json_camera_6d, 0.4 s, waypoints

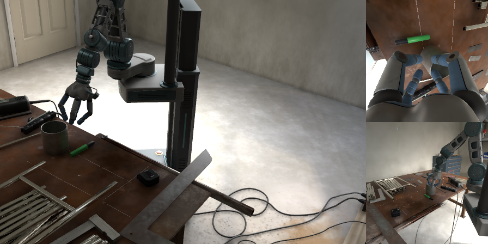R -456 -13 1683, -30 93 21, -95 -26 -18, 36, tips 0 -28 158, 27 0 158, 0 28 157, -28 0 157. Camera 1002, 7 -86 -50
{"arm": {"position": [-0.456, -0.013, 1.683], "rotation": [0.114, 0.249, -0.962, -0.947, -0.265, -0.181], "gripper": 0.036, "thumb": [0.000, -0.028, 0.158], "index": [0.027, 0.000, 0.158], "middle": [0.000, 0.028, 0.157], "ring": [-0.028, 0.000, 0.157]}}

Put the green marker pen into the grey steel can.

{"arm": {"position": [-0.388, -0.007, 1.724], "rotation": [0.263, 0.074, -0.962, -0.873, -0.407, -0.270], "gripper": 0.040, "thumb": [0.000, -0.031, 0.158], "index": [0.030, 0.000, 0.158], "middle": [0.000, 0.030, 0.157], "ring": [-0.030, 0.000, 0.157]}}
